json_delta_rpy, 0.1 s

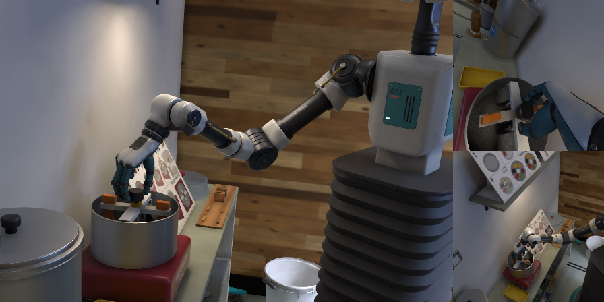R 564 -434 248, -1 -2 -100, 100 -3 -1, 46, tips 15 16 124, 24 77 125, 6 77 125, -10 40 66, -22 40 59. Base. Camera 1291 478 692, -73 -63 -27, -67 74 8

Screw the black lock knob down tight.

{"arm": {"position": {"x": 0.8, "y": 0.5, "z": 0.4}, "rotation": {"roll": 0.1, "pitch": 0.0, "yaw": 10.2}}}
